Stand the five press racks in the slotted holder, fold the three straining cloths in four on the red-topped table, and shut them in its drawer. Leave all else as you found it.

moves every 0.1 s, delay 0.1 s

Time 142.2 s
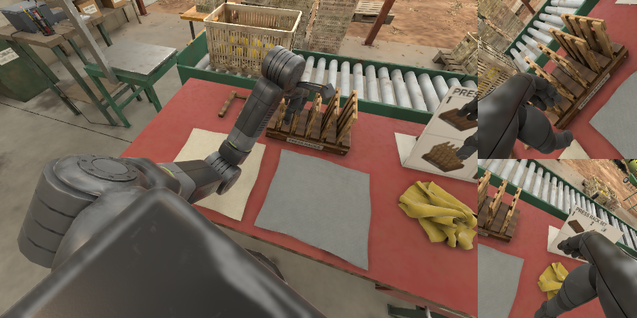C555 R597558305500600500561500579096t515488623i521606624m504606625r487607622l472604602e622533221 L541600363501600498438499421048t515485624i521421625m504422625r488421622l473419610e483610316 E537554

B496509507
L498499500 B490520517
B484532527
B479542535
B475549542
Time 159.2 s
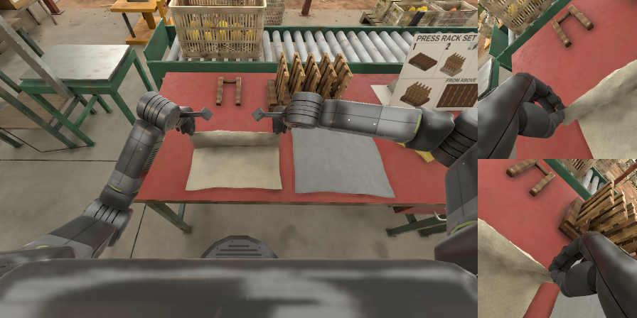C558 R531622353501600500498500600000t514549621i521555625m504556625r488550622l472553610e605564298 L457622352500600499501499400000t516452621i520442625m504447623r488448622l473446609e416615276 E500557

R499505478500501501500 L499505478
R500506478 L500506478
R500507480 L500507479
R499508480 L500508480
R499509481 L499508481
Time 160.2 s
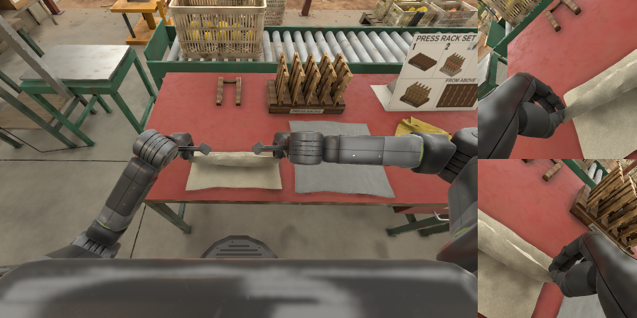C558 R531632334500600500499500600000t514549621i521555625m504556625r488550622l472553610e608570294 L456631333500600500501500400000t516452621i520442625m504447623r488448622l473446609e411621258 E500557

R500515484 L499515484
R500515484 L500515484
R500515484 L500516484
R500515484 L499515484
R500515485 L499515485
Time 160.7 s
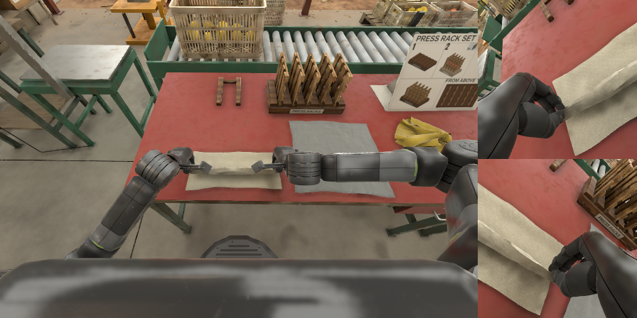C558 R531640326500600500499500600000t514549621i521555625m504556625r488550622l472553610e609575291 L456639325500600500501500400000t516452621i520442625m504447623r488448622l473446609e407622248 E500557

R499515486e498503501 L499515486
R498513489e494489512 L500513489
R499509493e491478519 L499509492
R501504497e494481514 L499505496
Re498491506
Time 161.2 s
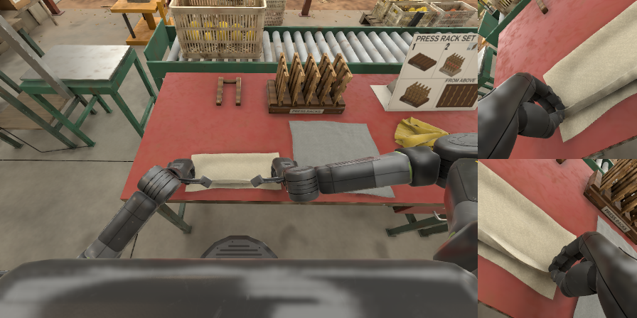C558 R531646320500600500499500600000t514549621i521555625m504556625r488550622l472553610e607573294 L456646319500600500501500400000t516452621i520442625m504447623r488448622l473446609e405621240 E500557

hold
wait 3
R500500500
R500501501 L500500501
hold
hold
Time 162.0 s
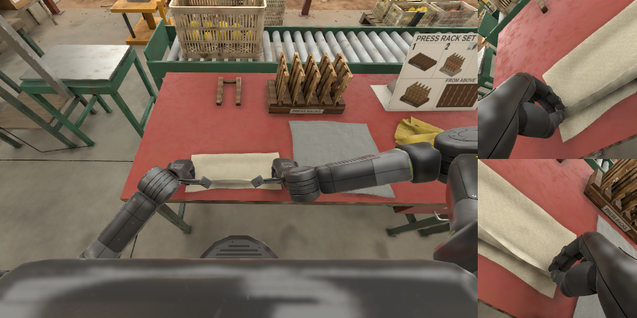C558 R531646320500600500499500600000t514549621i521555625m504556625r488550622l472553610e606571296 L456646319500600500501500400000t516452621i520442625m504447623r488448622l473446609e405621239 E500557

L500500500
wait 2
Rt506527483i498480490m500490495r500502500l500501500 Lt504473483i499521491m500505498r500498500l499498500
Rt503506496i499495497m500501499r499509500l500508501 Lt501493496i500507497m500494501r500491500l498490501
Rt501480503i499512500m500514500r500520500l499519500 Lt498519503i499490500m500484502r500482500l499485501
Rt500471504i499518500m501518500l500520500 Lt497529504i498484500m500481502r500480500l501485500
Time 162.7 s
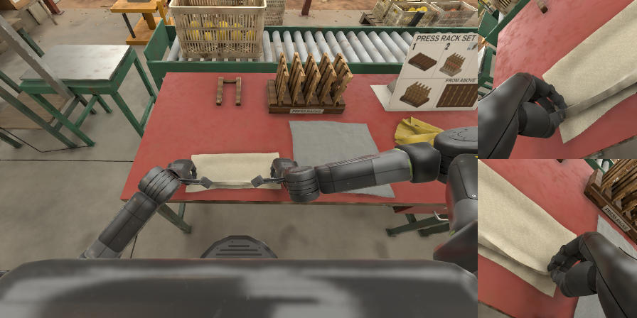C558 R531646320500600500499500600000t515549620i523557625m503557625r487555622l472557610e606571296 L456646319500600500501500400000t517452621i524441625m504445623r488443622l472440610e405621239 E500557

Rt501467504i498519500m501517500r501510499 Lt499533503i498483500m500482501l501490499
Rt500483501i499511500m500508500r500508500l501508499 Lt500518501i499490500m500491500l501492499
Rt500495500i499503500 Lt500505500i499497500m500497500l500494499
Li500501500
hold
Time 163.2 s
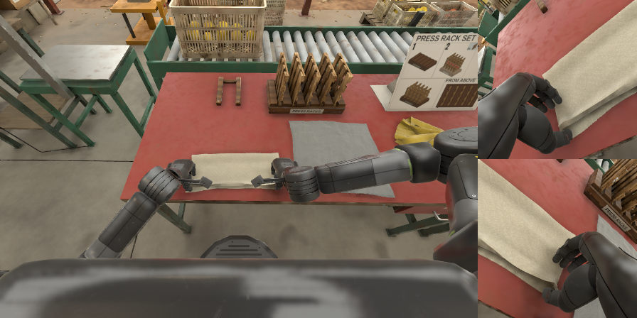C558 R531646320500600500499500600042t515518624i521575625m504575625r487574622l472576609e606571296 L456646319500600500501500400042t515482624i521425625m504425625r488426622l473424609e405621239 E500557

hold
R499501499500499500500e495490508 L500502500501499500500
R499503497e489481515 L501504498
R499502495e485476519 L501504496
R499501492e483476519 L501501494
R499500489e478473521 L500500491
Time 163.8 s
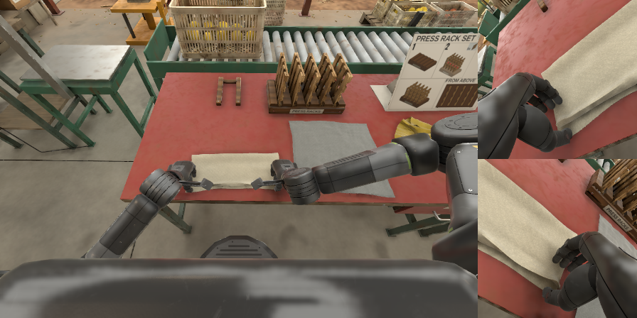C558 R531648319500600500498500600041t515519624i521575625m504575625r487575622l472577609e602565300 L456648319500600500502500400041t515481624i521426625m504425625r488425622l473423609e405622238 E500557

R500500489e473470522 L500499489
R500499489e470470521 L500500488
R501499490e469473518 L501499489
R502497491e477482511 L500499490
R502495492e491491504 L500496491
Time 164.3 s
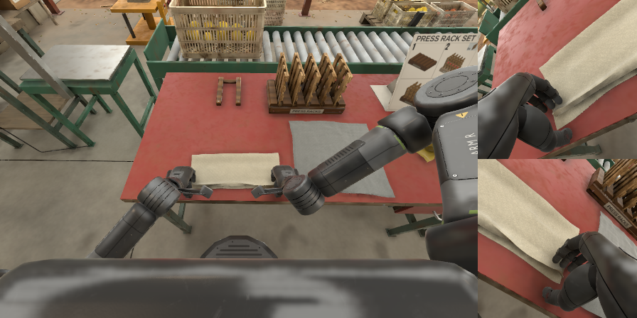C558 R531648314500600500498500600041t515519624i521575625m504575625r487575622l472577609e589551311 L456648313500600501502501400041t515481624i521426625m504425625r488425622l473423609e404621233 E500557

R501492492e501498499 L500493492
R502490494e507500496 L500491493
R502489496500499500500e510501494 L499490496
R502490499e511499494 L498490498500501500500
R502491500500498500500e512498494 L498490499500502500500
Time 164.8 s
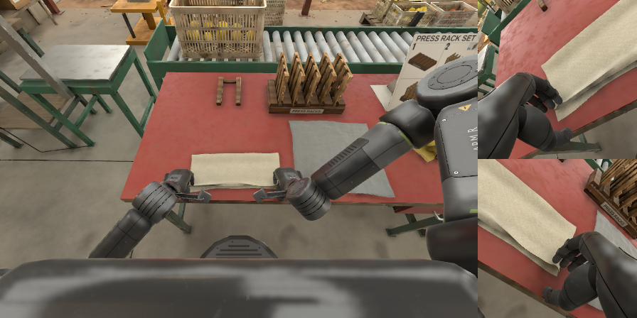C558 R531644310500600500498500600041t515519624i521575625m504575625r487575622l472577609e590549311 L456644310500600501502501400041t515481624i521426625m504425625r488425622l473423609e403620231 E500557

R502491501500497500500e512498493 L498491500500503501500
R502492501500497500500e513498493 L498492501
R503491502500497500500e513497492 L497491501500503500500
R503492503500497500500e513497492 L496492501
R503492503e513498492 L495492501500503500500
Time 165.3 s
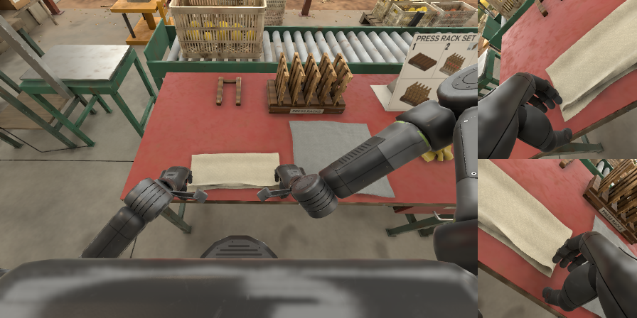C558 R533639310500600500494500600041t515519624i521575625m504575625r487575622l472577609e596548307 L455640309500600501498501400041t515481624i521426625m504425625r488425622l473423609e401619233 E500557

R504491504500498500500e515498490 L495491502500503500500
R505492504500497500500e515498489 L495491502500503500500
R505492505500497500500e515497489 L495492503500503500500
R505492506500497500500e515496489 L494493504500503500500
R505492508500497500500e513496489 L493492505500503500500
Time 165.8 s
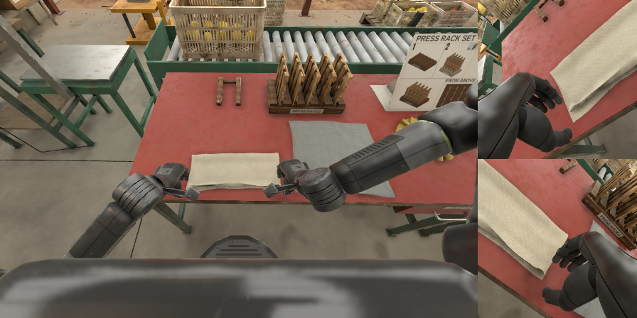C558 R535636312500600500489500599041t515519624i521575625m504575625r487575622l472577609e603546302 L452636310500600501493501400041t515481624i521426625m504425625r488425622l473423609e397617235 E500557

R506493508500497500500e515496488 L493492505
R506493510e515497488 L492492506500502500500
R507492511500498500500e514497487 L492492507500503500500
R507493512500497500500e514500486 L491492508500503500500
R506493512500497500500e514502486 L492493509500503500500
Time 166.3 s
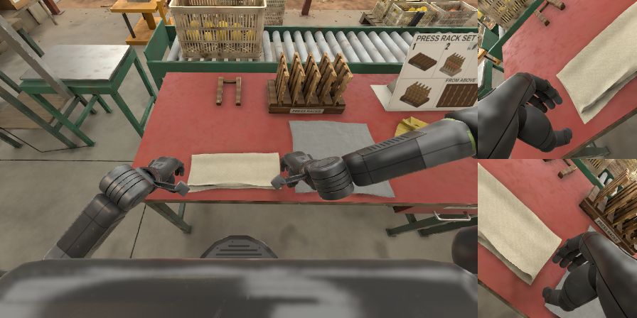C558 R538632317500600500485500599041t515519624i521575625m504575625r487575622l472577609e610545296 L449632313499600501488501401041t515481624i521426625m504425625r488425622l473423609e393614238 E500557

R506495511500498500500e511504488 L493495508
R504495509e508501492 L494494507500502500500
R502498504500499500500 L497497503
R501499502
hold
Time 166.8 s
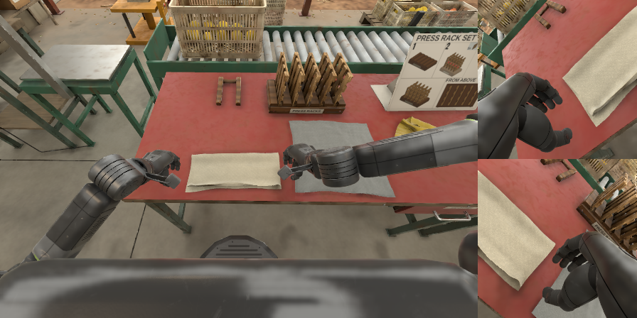C558 R540629321500600500481500598041t515519624i521575625m504575625r487575622l472577609e615545291 L445629316500600501484501401041t515481624i521426625m504425625r488425622l473423609e390611241 E500557

hold
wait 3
R499500499500500501500
R498500498498501502500
R496501497496502503500
R493502496495502504500
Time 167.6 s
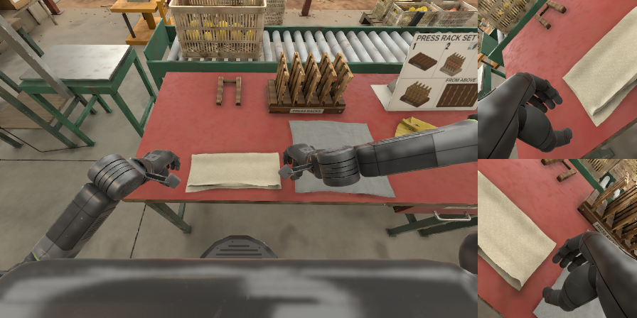C558 R540630321499600499482501598041t515519624i521575625m504575625r487575622l472577609e615545291 L445629316500600501484501401041t515481624i521426625m504425625r488425622l473423609e390611241 E500557

R491504493493503505500
R488504491490504507500
R485504489488505509500
R482503488487506510500
R480502486485507512500
